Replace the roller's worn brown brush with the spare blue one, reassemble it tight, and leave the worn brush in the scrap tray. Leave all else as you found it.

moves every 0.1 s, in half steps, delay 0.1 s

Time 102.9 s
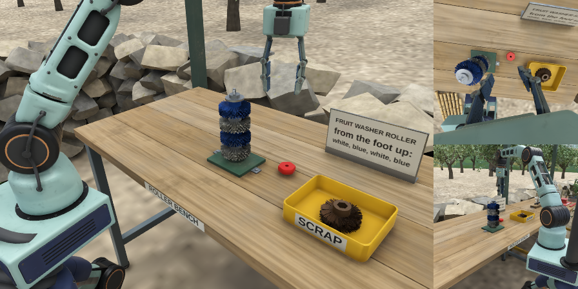C529 R541569445499600500591501459066e459502414

R520604491
R506606498
R502608499
R500608500
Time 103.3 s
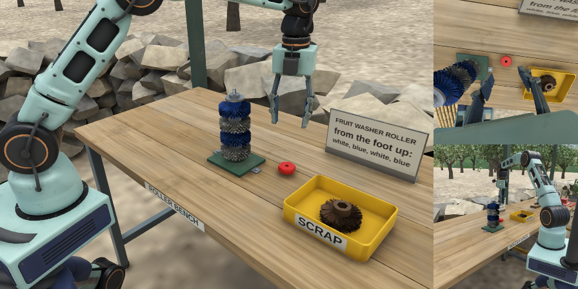C529 R545592443499600500591500459066e464507414

R498604501
R498580501
R500552500
R500524500
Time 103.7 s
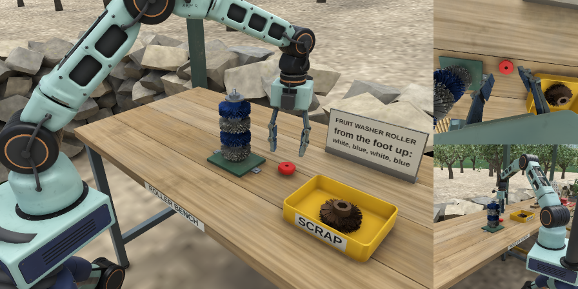C529 R545612443500600500591500459066e468511415

R499510498
R500500500
hold
hold
hold
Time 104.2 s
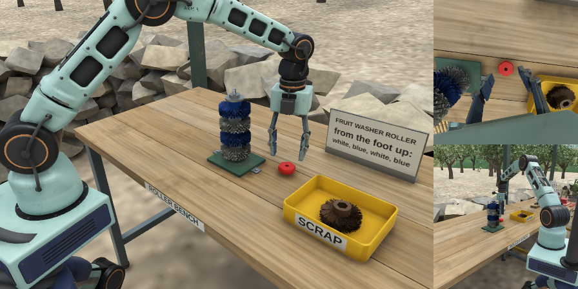C529 R545614443500600500591500459066e468512415

R500512500500494500500
R503524500500490500500
R503538500500490500500
R504542502500490500500
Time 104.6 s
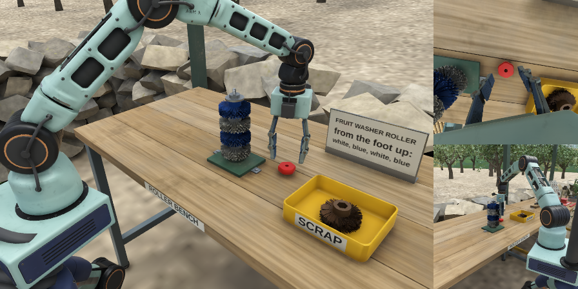C529 R545617443500600500593500463066e469513415

R501540502
R501530502
R500516500
hold
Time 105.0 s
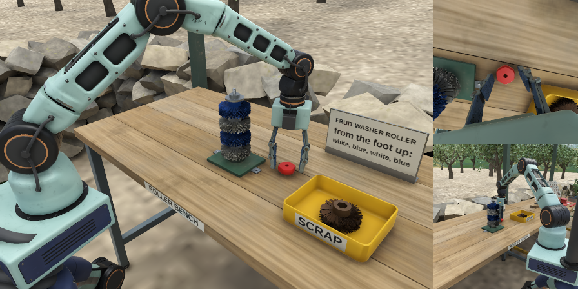C529 R546625444500600500594500467066e472516416

hold
R500498500502500499468
hold
R500500500500500500500
